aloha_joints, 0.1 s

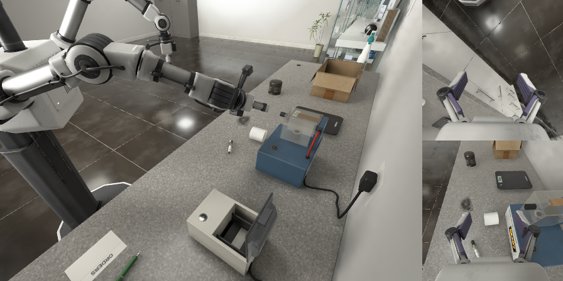R joints 113 11 48 66 -42 81, 864 -246 193, 67 54 -51, 66 -75 7, 84. L joints 146 0 98 0 -48 0, 563 247 183, 0 0 -100, 0 100 0, 96. Torso joints 691. Camera 627 -856 545, 10 78 -62, 99 -15 -3
[2.553, -0.002, 1.709, 0.000, -0.841, 0.001, 1.00, 1.979, 0.190, 0.832, 1.151, -0.730, 1.422, 0.87, 0.691]

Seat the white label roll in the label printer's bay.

[2.556, -0.001, 1.704, 0.000, -0.850, 0.001, 1.00, 1.982, 0.190, 0.831, 1.146, -0.731, 1.428, 0.87, 0.666]
